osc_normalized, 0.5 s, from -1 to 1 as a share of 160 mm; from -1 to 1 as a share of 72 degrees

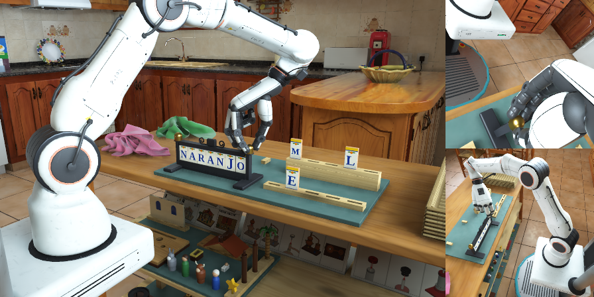R 540 -141 126, 0 -1 -100, -56 83 0, 10, tips 10 50 175, 34 76 176, 9 87 178, -14 61 79, -31 59 72. Camera -350 -650 425, 79 54 -29, 56 -83 -1

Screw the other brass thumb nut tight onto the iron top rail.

[0.000, -0.002, -0.006, 0.000, 0.000, 0.000, 0.82, -0.128, -0.161, 0.049, 0.021, 0.049, 0.019, 0.011, 0.120, 0.051, 0.000, 0.000, 0.000, 0.000, 0.000, 0.000]
